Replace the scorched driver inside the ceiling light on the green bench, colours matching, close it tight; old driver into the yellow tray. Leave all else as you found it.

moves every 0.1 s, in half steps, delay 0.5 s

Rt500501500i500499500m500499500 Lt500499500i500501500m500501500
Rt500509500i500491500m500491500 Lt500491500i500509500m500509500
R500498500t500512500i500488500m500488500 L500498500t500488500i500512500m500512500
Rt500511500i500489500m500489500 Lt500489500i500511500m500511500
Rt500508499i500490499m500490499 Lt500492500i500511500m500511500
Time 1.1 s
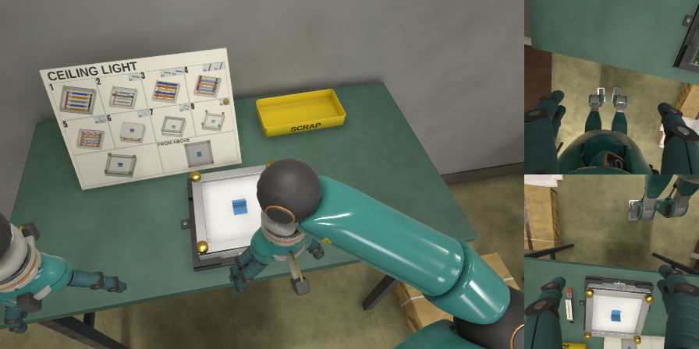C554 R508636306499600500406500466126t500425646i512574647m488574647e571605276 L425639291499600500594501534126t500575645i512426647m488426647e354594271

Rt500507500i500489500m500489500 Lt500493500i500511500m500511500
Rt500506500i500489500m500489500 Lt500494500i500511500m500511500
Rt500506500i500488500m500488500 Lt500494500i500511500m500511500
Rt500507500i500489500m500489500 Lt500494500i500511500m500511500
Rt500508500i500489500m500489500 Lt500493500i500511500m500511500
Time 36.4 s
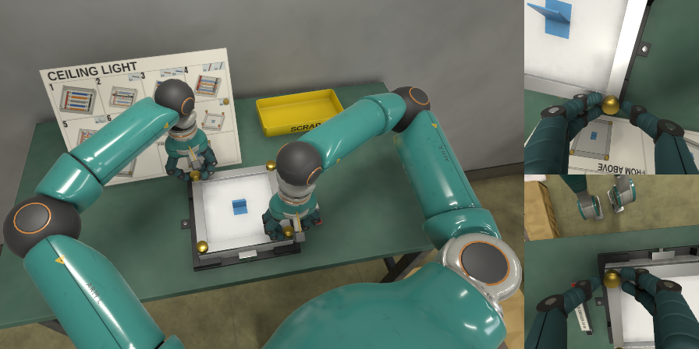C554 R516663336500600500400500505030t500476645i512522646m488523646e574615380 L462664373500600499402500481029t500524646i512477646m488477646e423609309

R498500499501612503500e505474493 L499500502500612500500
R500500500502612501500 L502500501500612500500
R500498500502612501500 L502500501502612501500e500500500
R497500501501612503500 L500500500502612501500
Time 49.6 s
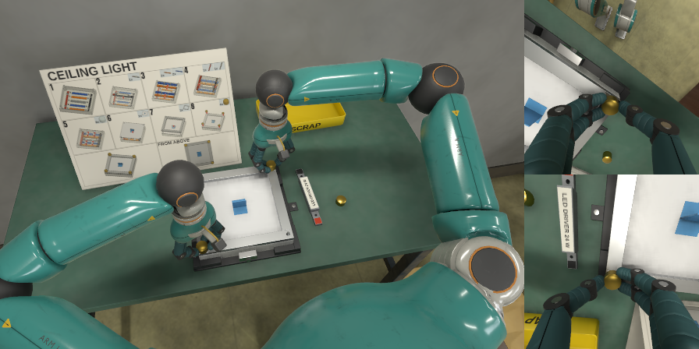C554 R508665383500600500406500465015t500483645i512515646m488516646e582602377 L470665327500600500427500431015t500517645i512485646m488484647e407620289

R498498499498394499500t500527486i500479491m500479491 L500500500498394499500e500486496
R498498499500388500500t500528485m500478490 L500500500500390500500
R498498499500388500500 L500498500500390500500t500477489i500516493m500519492
R496498499498390499500 L500498500500390500500t500475487i500519492m500522491e501484496
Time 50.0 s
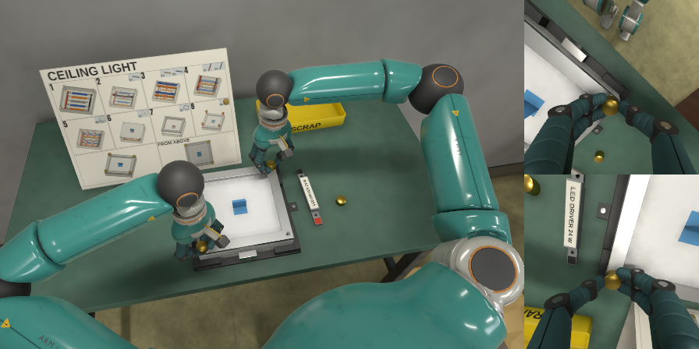C554 R508665383500600500413500450014t500483645i512514646m488515646e582602378 L470665327500600500440500420014t500516645i512486646m488485647e407619289

R496498499498390499500e493506502 L500500500500388500500t500472485i500521490m500524489
R496498499500388500500 L500498500500388500500i500520491
R497498497500390500500 L500498500500390500500
R497498497498390499500 L500498500500390500500t500475487i500518492m500521491
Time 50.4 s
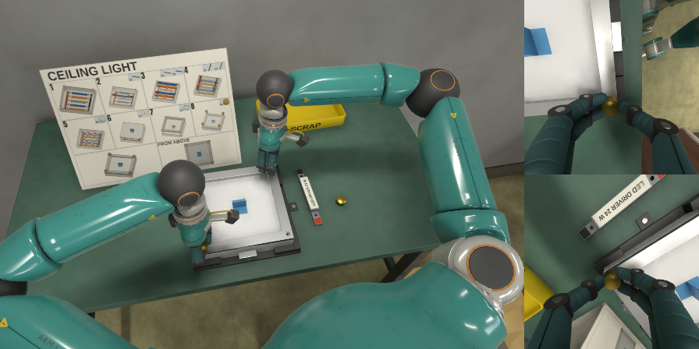C554 R508665384500600500474500403014t500483645i512514646m488515646e582605379 L471666327500600500513500401014t500516645i512486646m488485647e407617289

R497498497498390499500 L500498500500390500500t500472485i500520491m500523489e501484496
R497498497500388500500 L500498500501390498500t500475487i500518492m500522490
R497498497500390500500e502504501 L500498500501392498500t500479490i500515494m500518493
R499498497498390499500t500527486i500478489 L500498500498390499500t500480491i500514494
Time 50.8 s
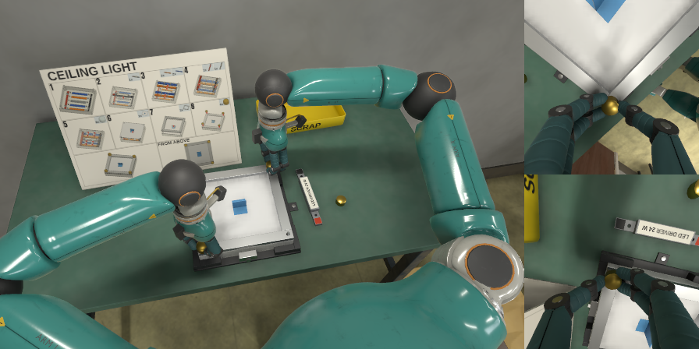C554 R507665384500600500553500415014t500484645i512514646m488515646e581608379 L471665327500600500582500443013t500516645i512486646m488485647e407614288

R499498497498390499500 L500498500498390499500t500477489i500516493m500519492e501486496
R500498496498390499500 L500498500500390500500t500475487i500518492m500522490
R500498496499390502500 L500498500500390500500t500476488m500521491
R499498497499390502500 L500498500500390500500t500479490i500515494m500518492e500484494
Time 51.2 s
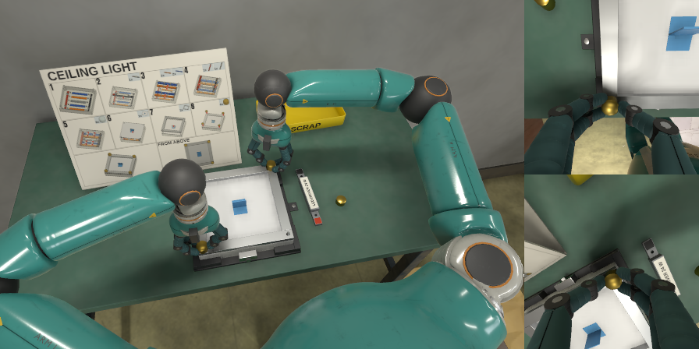C554 R507665383500600500600500492014t500484645i512515646m488515646e581611380 L471665327500600500595500532014t500516645i512486646m488485647e407611287

R499498497498390499500 L500498500500390500500t500476488i500517492m500521491
R499498497498390499500e500502500 L500498500500390500500t500474486i500519491m500523489
R499498497498390499500 L500498500501390498500t500472485i500520490m500524489
R501498498500390500500 L500498500501392498500e503482493
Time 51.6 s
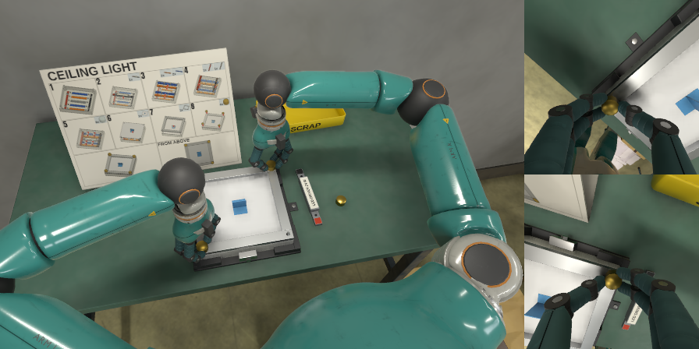C554 R507665383501600500580500560014t500484645i512515646m488515646e581613380 L470665327500600499550501587014t500516645i512486646m488485647e408609287

R499498497498390499500 L500498500500390500500i500520491
R500498500498388499500 L500498500500388500500
R498498499498390499500 L502498501500390500500
R498498499498396499500 L502498501500398500500
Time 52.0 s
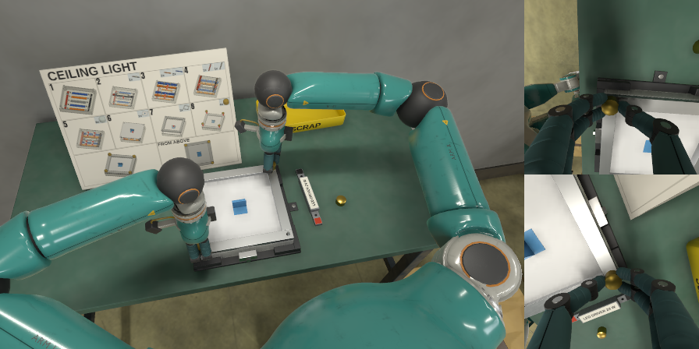C554 R507665383500600500510500600014t500484645i512514646m488515646e581615381 L470665327500600499470501595013t500516645i512486646m488485647e408606286

R498498499498424499500 L502498501500424500500e503486497
R498498499499454502500t500521490i500484493m500483493 L502498501500454500500t500479490i500515494m500518493
R498498499499472502500t500507497i500494498m500494498 L501498503500472500500t500492497i500505498m500506498
R498498499500482500500t500499500i500501500m500501500 L501498503500482500500t500501500i500499500m500499500
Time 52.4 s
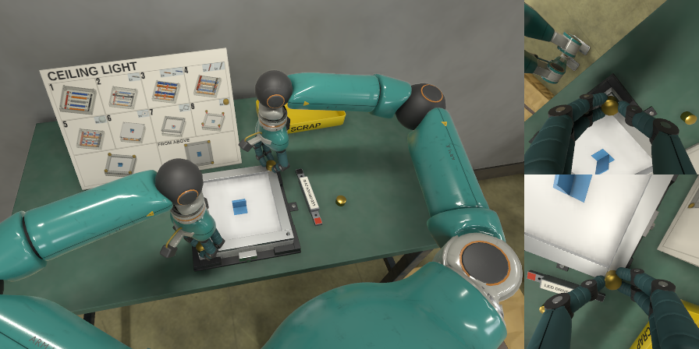C554 R508665383500600500433500575014t500484645i512514646m488515646e581616381 L470665327500600499409500542013t500516645i512486646m488485647e408603285

R498498499500498500500t500498500i500502500m500502500 L499498502502498501500t500502500i500498500m500498500
R499496497500512500500t500498500i500503500m500504500 L499496502502514501500t500503500i500497500m500497500
R499496497500522500500t500497500i500504500m500504500 L499496502500522500500t500503500i500496500m500496500
R500496500500532500500t500495500i500506500m500507500e500486500 L499496502500532500500t500506500i500493500m500493500
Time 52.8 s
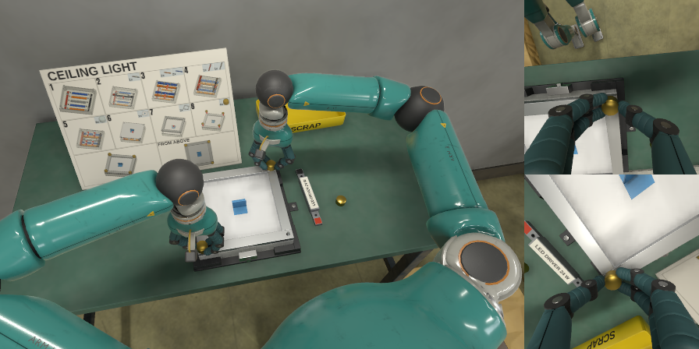C554 R508665383500600500406500534014t500483645i512514646m488515646e581618381 L470665327500600499400500494014t500516645i512486646m488485647e409601284

R500498500500562500500i500506500m500505500 L500498500500562500500t500504500i500493500m500495500
R500498500502594501500 L500500500500592500500i500496500
R498500499502606501500m500501500 L501500503500606500500e499508504
R498500499500608500500 L501500503500608500500
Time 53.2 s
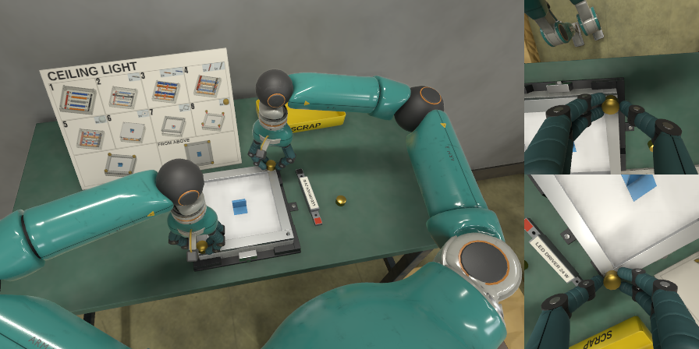C554 R507664383500600500407500537022t500479645i512517646m488519647e581618381 L470665327500600500400500498021t500520645i512482646m488481647e409601284

R500500500500610500500 L502500501500610500500
R500500500502610501500 L500500500502610501500
R500500500502610501500e503488499 L502500501502610501500e499508504
R498500499502610501500 L503500499500610500500
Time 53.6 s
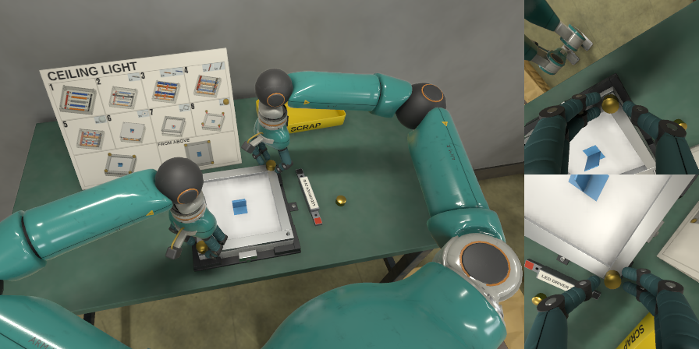C554 R507664383500600500437500578031t500475646i512523646m488523647e581616381 L470665327500600500412500547030t500524645i512476646m488477647e408603285

R497500501502610501500 L503500499500610500500
R497502501502610501500 L500502500502610501500e499508502
R500500500502608501500e503486497 L500500500502608501500
R502500501499610502500 L501498498500610500500
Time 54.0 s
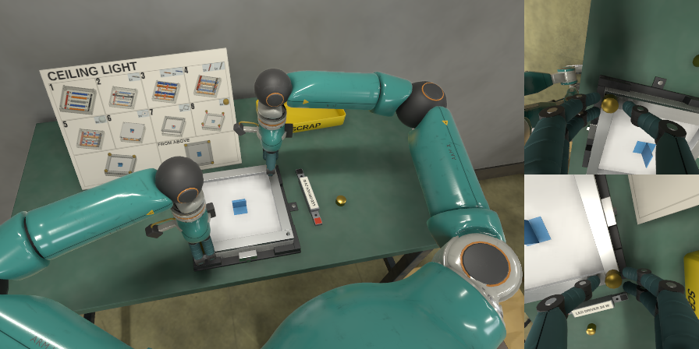C554 R507664383500600500515500599031t500475646i512523646m488523647e581615381 L470664328500600500475500597031t500524645i512476646m488477647e408606286

R499498502501610503500 L503500499500610500500
R499500502502612501500 L501502498502610501500
R501500503500610500500 L501500498502610501500e497510501
R501500503500610500500 L499500497499610502500
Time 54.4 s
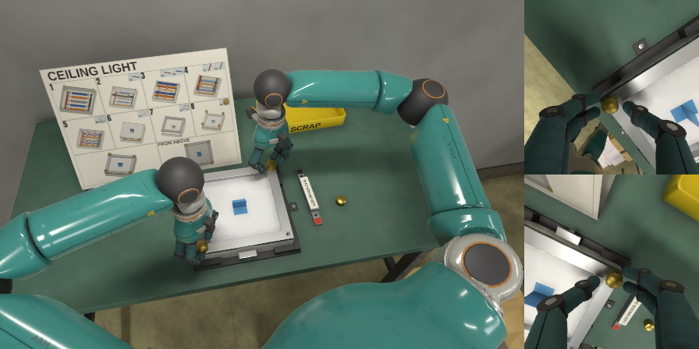C554 R507664383500600500588500548031t500475646i512523646m488523647e581612380 L471665327500600500562500578031t500524645i512476646m488477647e408608286

R501500503502610501500e501484496 L501500498499610502500
R500500500502608501500 L500500500500610500500
R502500501500610500500 L498500499500610500500
R502500501500610500500 L498500499500608500500e499510502
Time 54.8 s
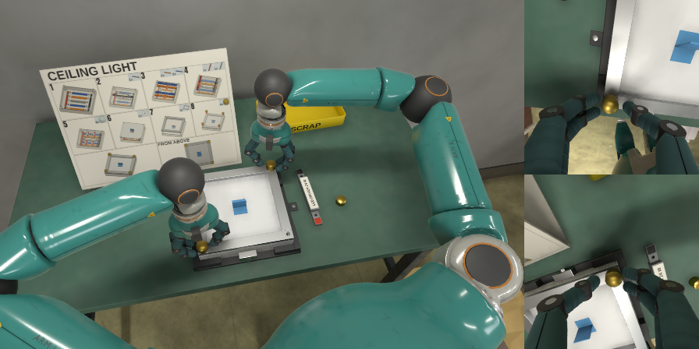C554 R507664383500600500595500468031t500475646i512523646m488523647e581610380 L471665327500600500600500508031t500524645i512476646m488477647e407611287

R502500501502610501500 L498500499500610500500
R503500499502608501500e502480494 L498500499500610500500
R503500499502610501500 L498500499500608500500
R500500500502610501500t500504500i500497501m500496500 L498500499500610500500t500496500i500504500m500505499e499510502
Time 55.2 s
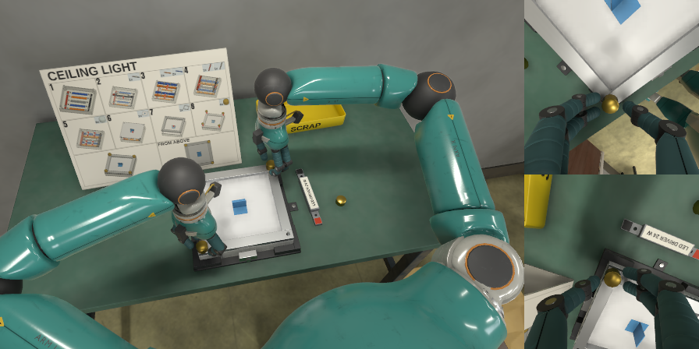C554 R507664383500600500540500408031t500475646i512523646m488523647e581607379 L471664327500600500573500431031t500524645i512476646m488477647e407614289

R500504500500610500500t500505500i500496501m500495500 L500504500500612500500t500495500i500505500m500506499
R501504498500604500500t500505500m500495500 L500506500500602500500m500506500
R501504498500574500500t500505500i500494500m500495500 L500504500500572500500t500495500i500505500m500505500
R500502500500536500500t500505500i500494500m500495500 L500502500500538500500t500495500i500505500m500504500
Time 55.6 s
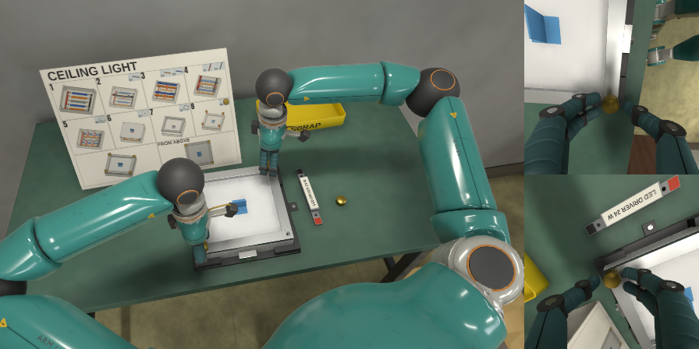C554 R507664383500600500470500405031t500475646i512523646m488523647e582605378 L470664327500600499510499400031t500524645i512476646m488477647e407616289

R500502500500516500500t500500499i500494500m500495500 L500502500500518500500t500495500i500505500m500499500
R501500498500510500500t500499500i500497500m500495500 L500502500500510500500t500501500i500502500
Rt500507498i500495498m500496499 Lt500489496i500508497m500509497
Rt500519493i500488495m500488495 Lt500479490i500516493m500518493
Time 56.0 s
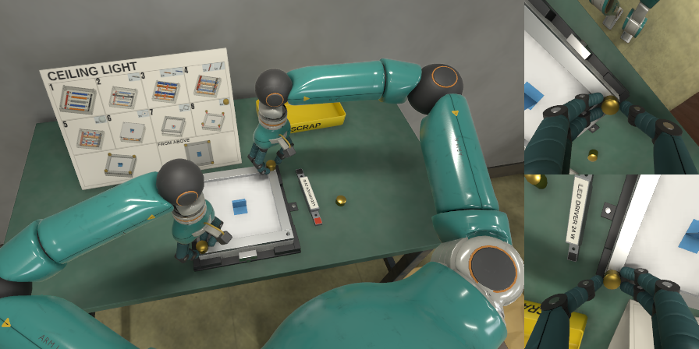C554 R508665383500600500411500454023t500480646i512520647m488519647e581602378 L470665327500600499437499422021t500520645i512481646m488482647e407620290

Rt500528487i500481491m500481491 Lt500475488i500519492m500521492
R500500500t500522490i500485493m500484493 L500500500t500480490i500515494m500516494
Rt500519492i500487495m500485494 Lt500482492i500513495m500514495
R500500500500496500500t500516493i500489496m500487495 L500500500500496500500t500484493i500511496m500512496
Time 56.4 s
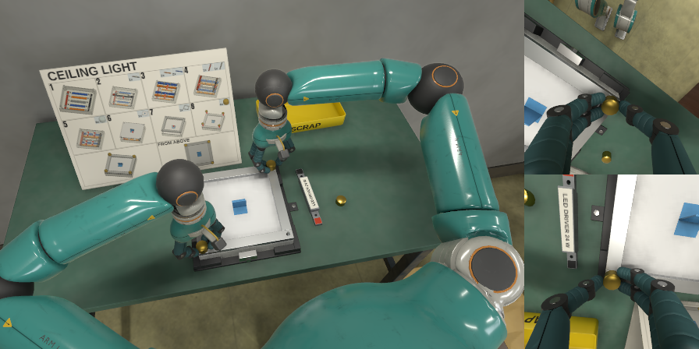C554 R507665383500600500406500465019t500480646i512515647m488516647e581602377 L470665327500600500427500431018t500518646i512483647m488482647e407621290

R500500500500492500500t500515494i500490496m500488495 L500500500500492500500t500486494i500510496m500511496
R500500500500488500500 L500500500500486500500t500487494i500509496e499492497
R498500499500478500500t500514494i500491496m500489495 L500500500500476500500t500488495i500509497m500510497
R497500501500444500500 L500500500500444500500i500508497
R497500501500408500500e501506503 L500500500500410500500m500509497
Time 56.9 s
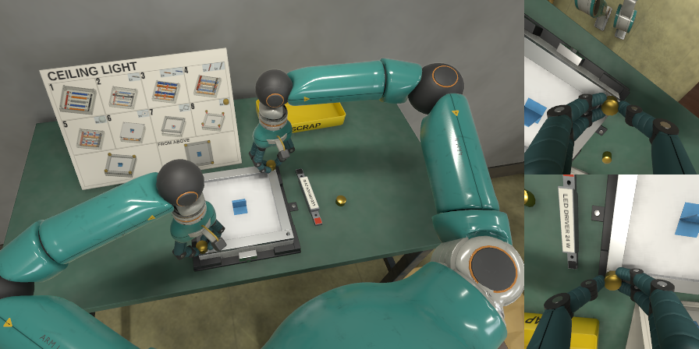C554 R508665383500600500406500465014t500483645i512514646m488515647e582602377 L470665327500600499427500431014t500516645i512485646m488484646e407621290

R497500501498394499500t500516493i500489496m500488495 L502500501500394500500t500489496
R497500501498392499500t500517493m500487495 L502500501500392500500
R496500500498390499500 L500500500500390500500e501484496
R496500499498390499500t500516493 L500500500500390500500i500507498
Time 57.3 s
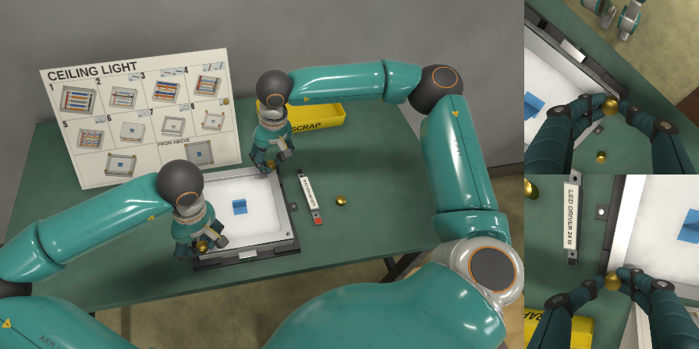C554 R508665383500600500413500451015t500483645i512514646m488515646e582603378 L470665327500600500440500420015t500517645i512485646m488484646e407620289

R496500499497390501500m500488495e499508502 L500500500501390498500
R496500499498388499500 L500500500501390498500e500486494
R497498497500390500500 L500500500498390499500
R495498496500390500500 L499500502498390499500
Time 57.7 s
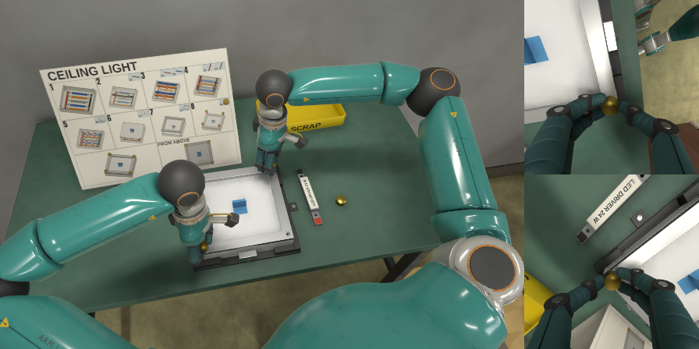C554 R508665384500600500464500407015t500483645i512514646m488515646e582605378 L471665327500600500503500400015t500517645i512485646m488484646e407618289

R497500497498388499500 L499500502500388500500i500508497e501484496
R498500495498390499500 L500500500500390500500
R498500495498390499500 L500500500500390500500i500507498
R498498495498388499500e499506502 L499500502500390500500e501486496
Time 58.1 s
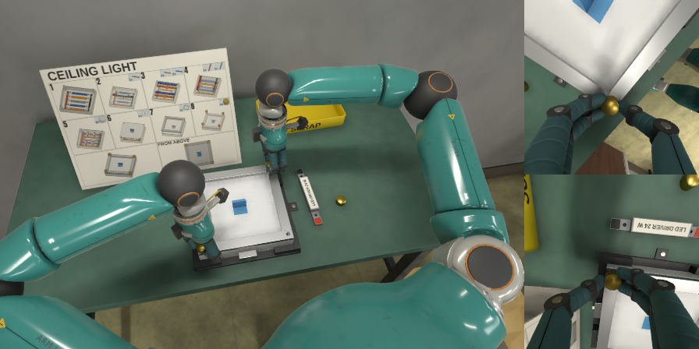C554 R507665384500600500544500410015t500483645i512514646m488515646e581607379 L471665327500600500576500435015t500517645i512484646m488484646e407614288

R498498495498390499500 L499500502500392500500
R500498496498392499500 L498500499500390500500
R500500496498390499500 L498500499501388498500
R500500496498390499500 L498500499501390498500e501486492
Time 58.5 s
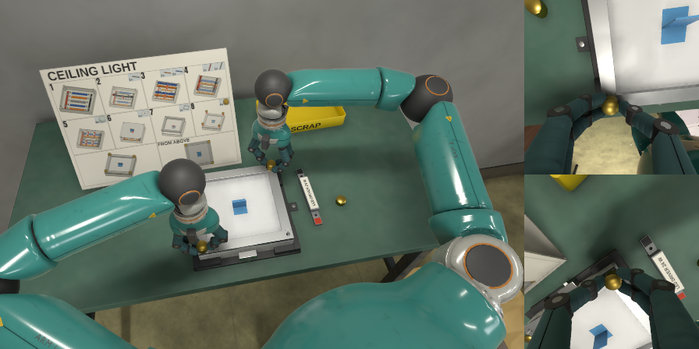C554 R507665384500600500598500482015t500484645i512515646m488516646e581611380 L471665327500600500597500522015t500517645i512484646m488484646e407611288

R501498496498390499500 L500500500500390500500
R501498496498390499500t500514495m500486495e500500500 L500500500498392499500
R501500498498388499500 L498500499498390499500
R501498498498390499500 L498500499500390500500i500508497e502484494
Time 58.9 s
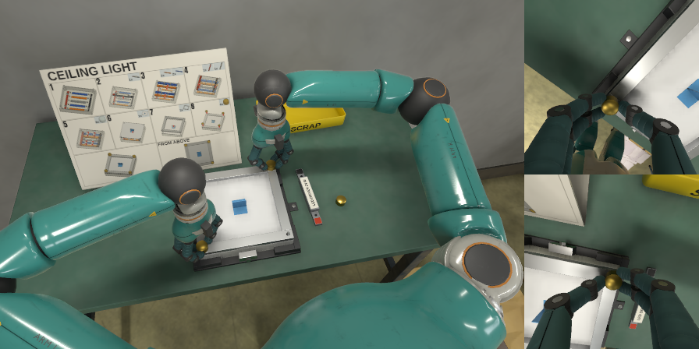C554 R507665383500600500586500551015t500484645i512515647m488516646e581612380 L471665327500600500558501581015t500517645i512484646m488484646e408609287

R501500498500390500500 L500500500500390500500t500489496i500507497
R500500500500388500500 L500500500500390500500
R500498500498390499500 L500500500500390500500t500488495i500508497
R500500500498394499500 L500500500500394500500t500487495i500509497m500510497e502486494
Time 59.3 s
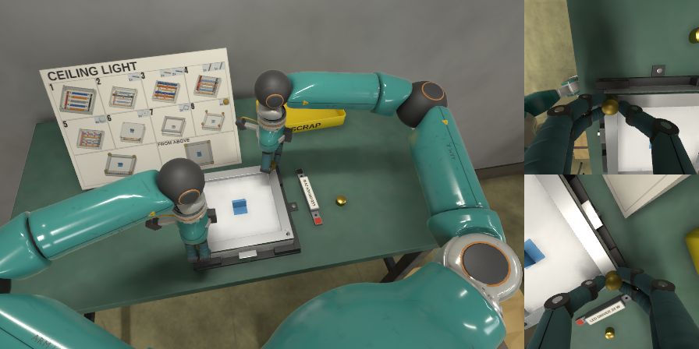C554 R507665383500600500520500598014t500484645i512515647m488516646e581614381 L470665327500600500480500598015t500517645i512484646m488484646e408606286

R500500500498424499500 L500500500501424498500t500485494i500510497m500511496
R498498499500456500500t500511495i500492497m500490496 L500498500501456498500t500488495i500508497m500509497
R498500499500474500500t500504499i500497499m500496499 L500500500500472500500t500496499i500503499m500503499
R498500499500482500500t500499500i500501500m500501500 L500500500500482500500t500501500i500499500m500499500
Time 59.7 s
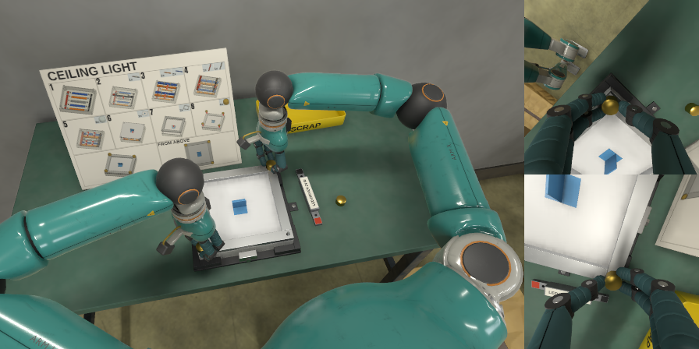C554 R508665383500600500433500575015t500484645i512514646m488516646e581617381 L470665327500600499410500543015t500517645i512484646m488484646e408604285

R498498499500496500500t500498500i500502500m500503500 L500498500500498500500t500502500i500498500m500498500
R498496499500512500500t500497500i500503500m500504500 L500496500500512500500t500503500i500496500m500497500
R500496500500522500500t500497500i500504500m500505500e500486500 L499496502500522500500t500504500i500495500m500496500
R500496500500532500500t500495499i500507500m500506500 L499496502500532500500t500505500i500494500m500494500
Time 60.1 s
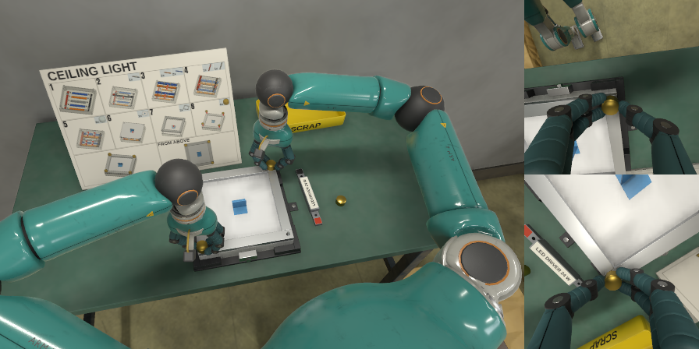C554 R508665383500600500406500534015t500483645i512514646m488516646e581618381 L470665327500600500400500494015t500517645i512484646m488484646e409602284

R500498500502564501500m500504500 L500498500500562500500i500496500
R500500500502594501500t500497500 L502500501500592500500m500497500e499508504
R500500500500606500500i500502500 L502502501502606501500
R498500499500610500500 L502500501502610501500
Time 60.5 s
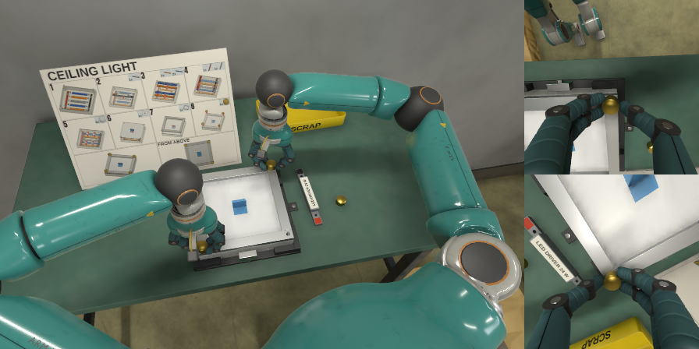C554 R507664383500600500406500534021t500480646i512517647m488519647e581617381 L470665327500600500400500495021t500520646i512482646m488482647e409602284

R498500499502610501500 L500500500499610502500e500508506
R498500499502610501500 L499500502500610500500
R500500500502610501500 L502500501502610501500
R500502500502610501500e501490498 L502500501502610501500
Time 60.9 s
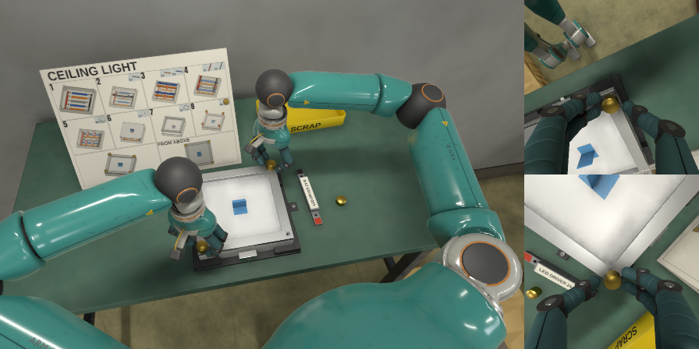C554 R507664383500600500437500578031t500475645i512523647m488524647e581615381 L470664327500600500411501546030t500524646i512477646m488477647e408604285

R500500500502610501500 L502500501500610500500
R497498501501610503500 L503500499500610500500e499510504
R499500502499610502500 L501502498502610501500
R501500503500610500500e501486498 L501500498502610501500e499510502
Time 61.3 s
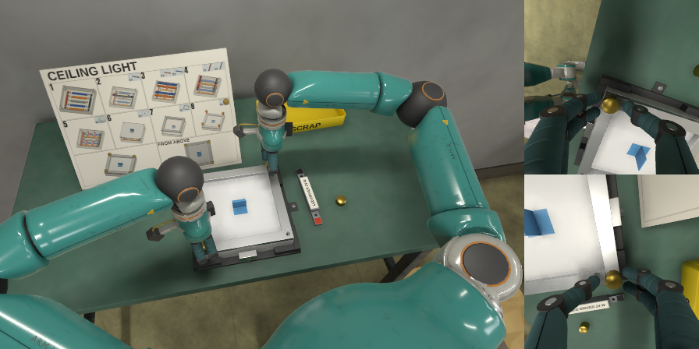C554 R507664383500600500504500600031t500475646i512523647m488524647e581614381 L470664327500600499464501593030t500524646i512477646m488476647e408606286

R499500502502610501500 L501500498500610500500
R499500502502610501500 L501500498500610500500
R502502501500610500500 L500500500500608500500e497508501
R502500501500610500500 L500500500502610501500
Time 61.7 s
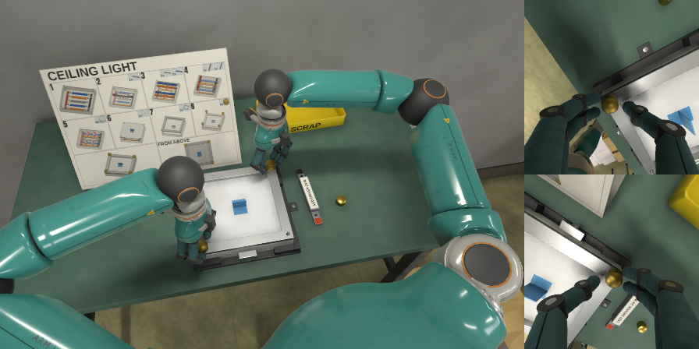C554 R507664383500600500583500557031t500475646i512523647m488524647e581612380 L471664327500600500554500584030t500524646i512477646m488476647e407609287

R499498502502610501500e500482496 L501500498502610501500
R499500502502610501500 L499500497499610502500
R502500501502610501500 L498500499499610502500
R502502501500608500500 L500500500500608500500e497510501
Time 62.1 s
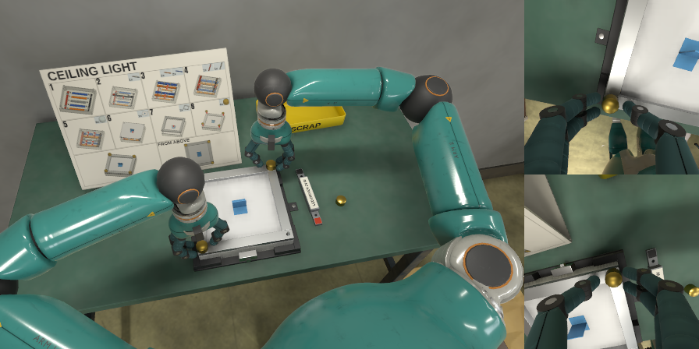C554 R507664383500600500599500487031t500475646i512523647m488524647e581610380 L471664327500600500596500527030t500524646i512477646m488476647e407612288

R502500501500610500500 L498500499500610500500
R503500499502610501500 L498500499500610500500
R503500499502610501500 L498502499500610500500
R501500498500610500500t500505500i500496500m500496500e500482494 L498500499500610500500t500495500i500504500m500504500e497508501
